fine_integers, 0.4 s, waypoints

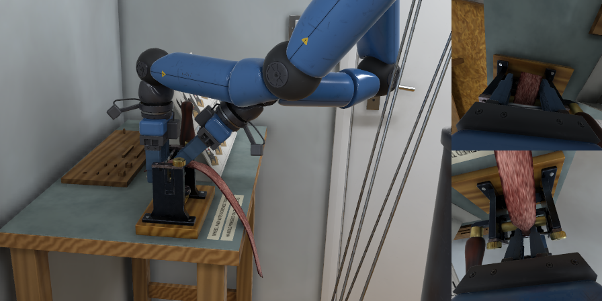R 448 -106 141, 71 -10 -70, 13 99 0, 17. L 504 -118 104, 0 0 -100, -14 -99 0, 56. Base. Camera 361 943 514, 0 -95 -32, -100 0 1
44801,-10629,14096,1517,23364,-684,1738,50356,-11767,10420,31331,-2153,-19,5600,0,0,0

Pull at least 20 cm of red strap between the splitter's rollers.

44831,-10612,14098,1518,23347,-684,1588,50354,-11757,10428,31328,-2151,-12,5100,-3,-16,-1
